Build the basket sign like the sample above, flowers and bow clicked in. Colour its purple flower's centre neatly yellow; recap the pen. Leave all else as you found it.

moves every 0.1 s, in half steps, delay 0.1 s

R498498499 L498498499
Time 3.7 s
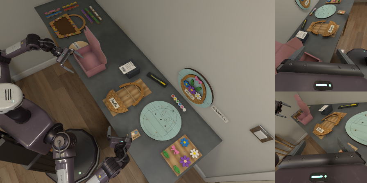C561 R485759330487546588595532497110e429751231 L411743433574564480451531418110e291727432

R498496499 L498496499
R498490499e502492501 L497492498e500492500
R498484499e500484500 L496484500e500484500
R497476498e500476500 L496476500e500476500
R497468498e502470501 L498468499e502470501
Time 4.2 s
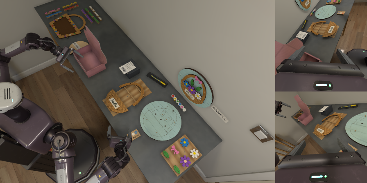C561 R485756329487546588594533497110e429748231 L410740433574564480451531418110e291724432

R497460501e502462501 L498462499e502462501
R497456501e503458499 L498456499e502458501
R498450499e504458500 L497450498e504458500
R498452499e504460500 L497452498e503460502
R497458498e502462501 L498458499e502460501
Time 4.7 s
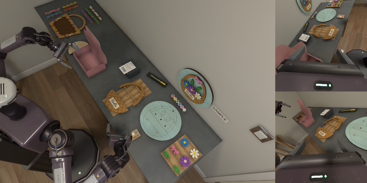C561 R485744330487546588595532497110e430737231 L411727433574564480451531418110e292713432

R497458498e502460501 L498458499e502460501
R498456499e502458501 L496458500e500458500
R497456501e502456501 L496458500e500458500
R496458500e500456500 L498458499e500458500
R497458498e500458500 L498456499e502458501
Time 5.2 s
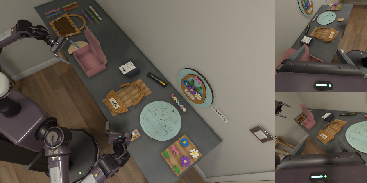C561 R485732330487546588595532497110e430725231 L411716433574564480451531418110e291701432

R498458499e502460501 L497458498e502460501
R498456499e502458501 L497456498e500458500
R498458499e502458501 L498458499e500458500
R497456498e502458501 L497456501e502458501
R496454500e502458501 L496454500e502458501
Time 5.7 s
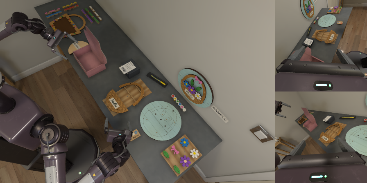C561 R485720330487546588595533497110e430714231 L411704433574564480451531418110e292690432

R497456501e502456501 L497456498e500458500
R498458499e503458499 L497458498e500458500
R497462498e502462501 L498462499e502462501
R497458498e502460501 L498460499e502462501
R498456499e502458501 L497456498e502458501
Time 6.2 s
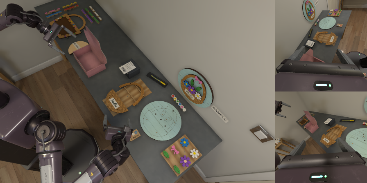C561 R485709330487546588595532497110e430702231 L411693433574564480451531418110e292678432

R498456499e503456499 L496456500e500456500
R496460500e502460501 L496460500e500460500
R496458500e502460501 L498460499e502460501
R498456499e502458501 L498456499e502458501
R498458499e503458499 L497456498e502460501
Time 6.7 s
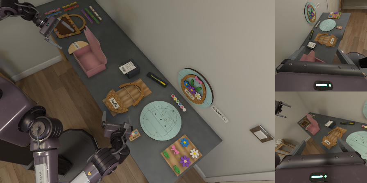C561 R485698330487546588595532497110e430691231 L411681433574564480451531418110e292667432

R497460498e502462501 L497460498e502462501
R497460498e502460501 L497460498e500460500
R497456498e502458501 L497458498e500458500
R497456498e502458501 L496456500e502458501
R496456500e502456501 L496456500e502458501
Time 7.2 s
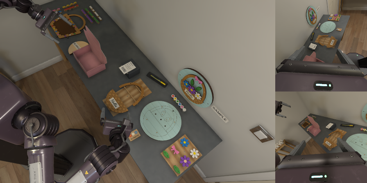C561 R485686329487546588595532497110e430679231 L411670433574564480451531418110e291655432

R497460501e500456500 L498460499e500458500
R498466499e500462500 L498468499e500464500
R497472498e500468500 L496474500e498470499
R497480498e502476501 L496480500e500478500
R498488499e502488501 L497488498e503488502
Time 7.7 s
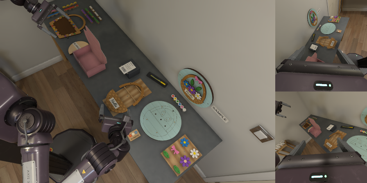C561 R485678330487546588595533497110e429670231 L411662433574564480451531418110e291646432

hold
hold
hold
R496498500
hold
R487506516499500497460 L483512504498496499460
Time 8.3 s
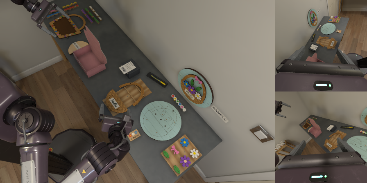C561 R485678330487546588595533497110e429669231 L411661433574564480451531418110e291646432

R470524550499500497460 L460542514495484497460
R457536577499498494460 L440566523492476495460
R451540587498498492500e524522511 L430574524490476493500
R452542585e532518513 L431574522490476493500
R454542585499500494460e541508514 L435574522490474493460
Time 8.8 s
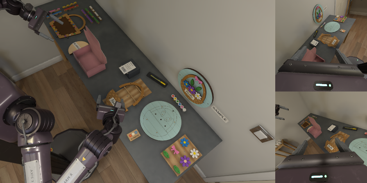C561 R475688349488547587596528498082e434674233 L396678439580560491470527408086e272654421

R461538575499498494460e546498513 L443566518491476496460
R469532559499498494473e543498514 L454552513492482497460
R477526547e540502516 L465540510495486497473
R476522544499500497500e539530528 L466538509495486497500
R474524547498500496500e539568542 L459540504495486497500
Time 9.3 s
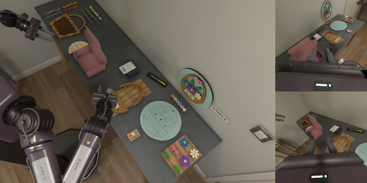C561 R467697366489549587597525498040e445677238 L384693443583556501487521403030e259655407

R471526553499500494500e541568551 L451544499495486497500
R469528559e549528542 L447546494495484497500
R465532565499498494500e570476536 L440546485493484496500
R460538572499498494500e595426540 L432548473492484497500
R461538570499500494500e607400555 L432546468494484498500
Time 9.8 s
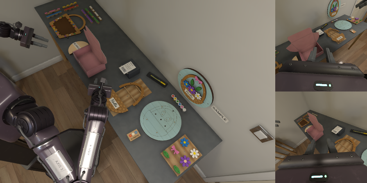C561 R458705385490550586598520499040e462678250 L369706441583554510503515401030e250650391

R465536561498500496500e601396575 L440542471495486497500
R467532558498500496500e592390598 L444538473495488497500
R460536558499500494500e585388627 L440540471495488497500
R449540557500498496500e566418641 L434544469495486497500
R434544555500498496500e546464646 L429548466493484496500e495478445
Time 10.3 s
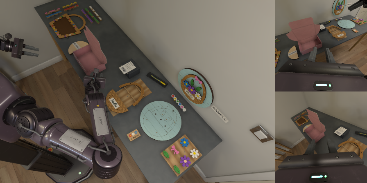C561 R448716401493553585599515499040e486651279 L352718433583553519516510402030e246642374

R421546551499498494500e531504644 L424550463492484497500
R413548546499498494500 L422550462492484497500
R412548543500498496500 L421552460493482496500
R414548544499498494500e489574609 L422552462495482497500
R416550545499498494500 L421552463494484498500
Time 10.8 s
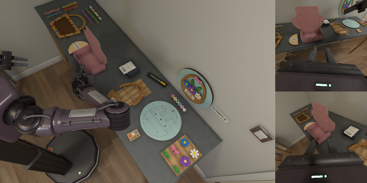C561 R426730415495555584600509501040e489659316 L330732424581551529533503406030e247636362

R421550541499498494500 L443538470494488498500
R420548543499498494500 L477516485
R420550543499498494500
R421550541497498493500
R421548541497498493500
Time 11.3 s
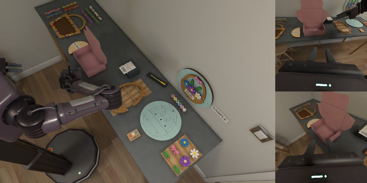C561 R404744428497557582600503502040e477674342 L323738420579551532538500407030e247636360

R422548540499498494500
R442534527500498496500
R475512510
R498500499
L503498495
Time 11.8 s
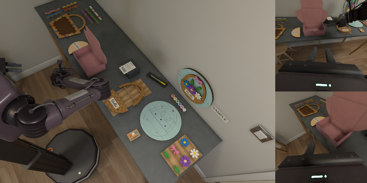C561 R391751435498557582600500503040e466681353 L323737420579551532538500407030e247636360

hold
hold
R499498497
R499498494
hold
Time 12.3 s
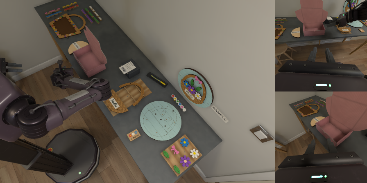C561 R391751435497557582600500503040e466681352 L323738420579551532538500407030e247636360

hold
hold
B502497498
B506491493
B512482486
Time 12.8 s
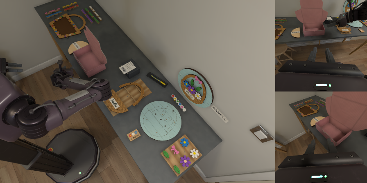C561 R392751434498557582600500503040e466681352 L324738420580551532537500407030e247636361

B518473479
B523464473
B527457467
B530452463
B532448460
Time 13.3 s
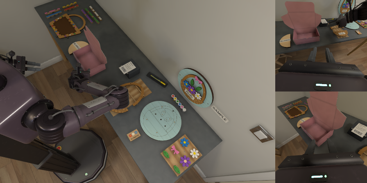C561 R432752429507557582600500491040e496681339 L362737423583552523526500404030e278636373

B534445459
B535444458
B534445458
B532447459
B530451462
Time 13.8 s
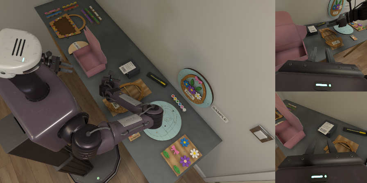C561 R484752415520557580597500476040e532681315 L414737420585552509511500401030e324636383

B528456466
B524463471
B519470477
B514478483
B508488490
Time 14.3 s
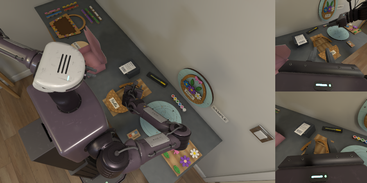C561 R516751401528557577594500466040e554681297 L447737413586552500500500400030e353636386

hold
hold
hold
hold
hold
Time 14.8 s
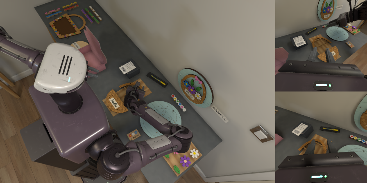C561 R516751401529557577594499465040e554681296 L447738413586551500500500400030e355636386

hold
hold
hold
hold
hold
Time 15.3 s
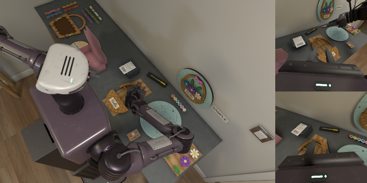C561 R517751400529557577594500465040e555681296 L448737413586552500500500400030e355636386

R504538498 L499498497
R508578498
R510592499
R509590501
R507588500
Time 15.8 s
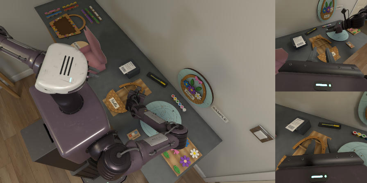C561 R519770401529557577594500465040e550687302 L448737413586552500500500400030e355636386

R507582500
R507570504e465550503
R506556506e466548497
R502532501
hold
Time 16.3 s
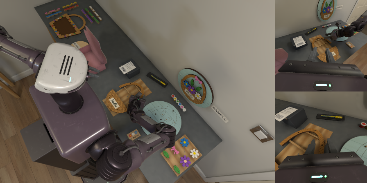C561 R520788403529557577594500465040e541697303 L448737413586552500500500400030e355636387

hold
hold
R501498498
hold
R503506502
R508520513503500499500
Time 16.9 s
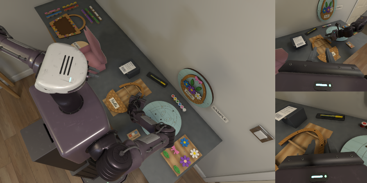C561 R521788403529557577594500465040e541698303 L448737413586552500500500400030e355636387

R510526518
R505524510e478522505
R502516501e485520497
R499506497
R499500497
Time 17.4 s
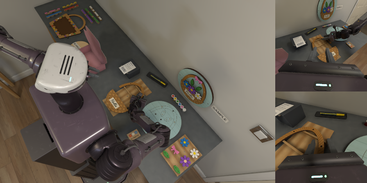C561 R522794406529556577594500465040e537702304 L448737413586552500500500400030e355636386

hold
R501498498500502500468
hold
R499498497500500500500
hold
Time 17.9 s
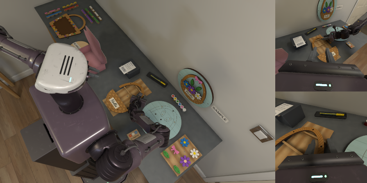C561 R522794406529556577594500465040e536702304 L448737413586552500500500400030e355636386

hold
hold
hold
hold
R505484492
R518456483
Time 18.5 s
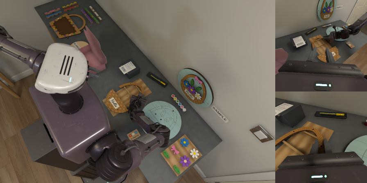C561 R522794406529556577594500465019e537701304 L448737413586552500500500400030e355636386

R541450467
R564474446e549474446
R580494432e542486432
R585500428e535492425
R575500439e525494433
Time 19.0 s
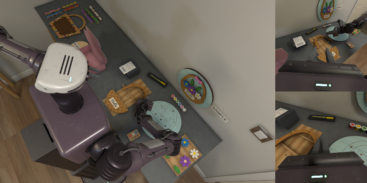C561 R538786393529557577594500465006e550695288 L448737413586551500500500400030e355636386

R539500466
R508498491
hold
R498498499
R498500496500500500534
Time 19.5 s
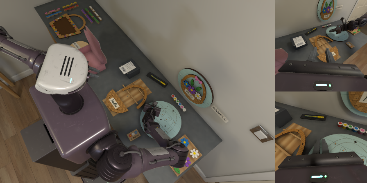C561 R545786387529556577594500465006e552694283 L448737413586551500500500400030e355636386

R477496506502498501500
R445492522503496499500
R430490531504496498500
R431494534504494498500
R447504530
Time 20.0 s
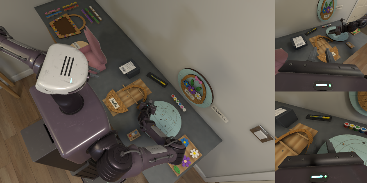C561 R534785393527555579595500467040e548698289 L448737413586552500500500400030e355636386

R463516524
R482514512
hold
R501498498
hold
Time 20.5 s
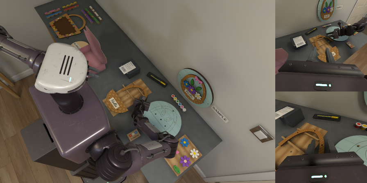C561 R527788398526554580595500469040e544701293 L448737413586552500500500400030e355636386

hold
hold
R505512508497498501500
R508526517494498501500
R505528515
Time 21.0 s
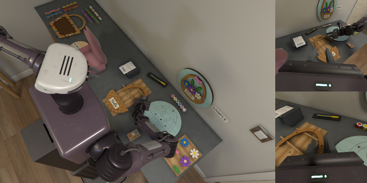C561 R528790399526555579595500469040e543701294 L448737413586552500500500400030e355636386

R501522506497500501500
hold
R499500497
R499498497502500501468
hold
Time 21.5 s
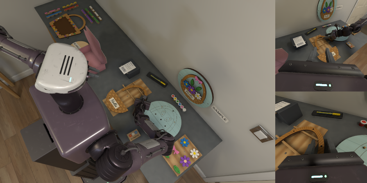C561 R528794401525557578595500470040e540703296 L448737413586551500500500400030e355636386

R501498498500500500500
hold
R499498497
hold
R500492496
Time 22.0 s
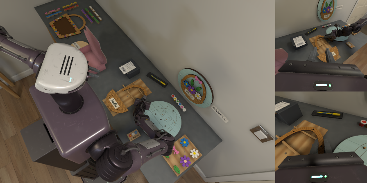C561 R528794401525557578595500470019e541703296 L448737413586552500500500400030e355636386

R503464495
R512440489
R538454467
R565482444500502500500
R577498436e533472452
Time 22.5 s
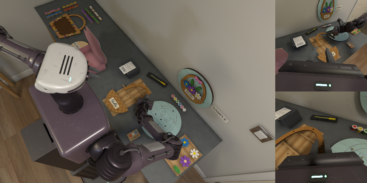C561 R537785394526557578595500469019e549696288 L448737413586551500500500400030e355636386

R580502435500502500500e529472455
R580502435500502500500e524476451
R580502435e520478451
R579502434502502501500e513486444
R579502434e508492441
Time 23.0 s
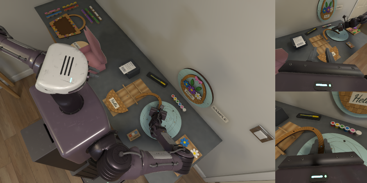C561 R559786377527557578594500467019e556690273 L448737413586552500500500400030e355636386

R580502432500502500500e506490447
R580502435e506486458
R574506441501502498500e503488469
R563510448500504500500
R543520463500502500500
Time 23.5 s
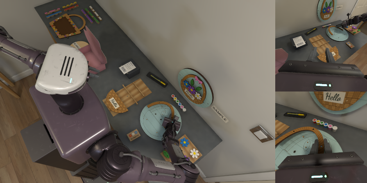C561 R579788361528557577594500465019e557687262 L448737413586552500500500400030e355636386

R523528479
R505522492
R501506498
hold
hold
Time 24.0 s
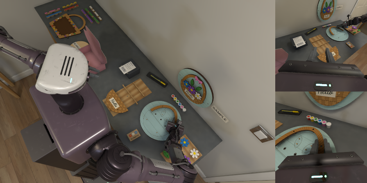C561 R582792358529557577594500465019e556689263 L448737413586552500500500400030e355636386

R498502499
R498504499498500499500
R498506499
R498508499500500500500
R498510499
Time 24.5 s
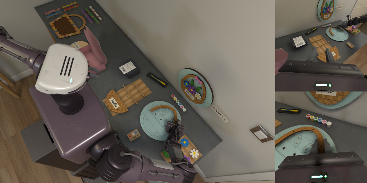C561 R582793358529557577594499465019e555690264 L448737413586552500500500400030e355636386

R499510497
R499512497
hold
hold
hold
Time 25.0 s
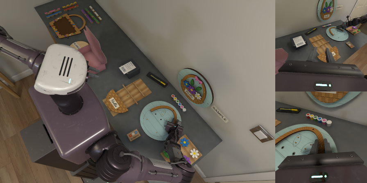C561 R582795358529557577594500465019e555692264 L449737413586552500500500400030e355636387

hold
R499498497500500500515
hold
hold
hold
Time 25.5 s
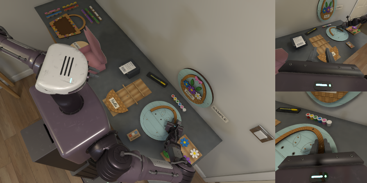C561 R582795358529557577594499465019e555691264 L448737413586552500500500400030e355636386

hold
hold
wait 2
R488466500500498500500
R472440503500494500500
R440450511500484500500
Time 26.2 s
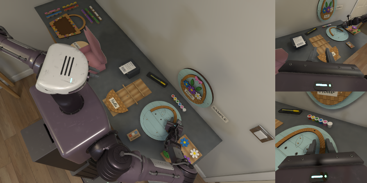C561 R580788359527557577594499467034e557687261 L448737413586552500500500400030e355636386

R407478518500474500540e501494491
R392492523500470500540e497506498
R388496522502470501540e498508511
R388498522502470501540
R389498521500470500540
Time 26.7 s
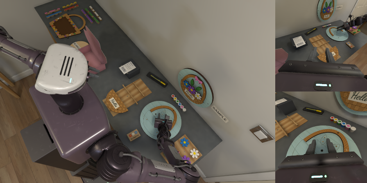C561 R551785365506557582600500493051e557686262 L448737413586552500500500400030e355636387

R390498519500470500540e494516513
R390498519500470500540e492520516
R388498518500470500531
R390496519502470501500
R388498518502470501500
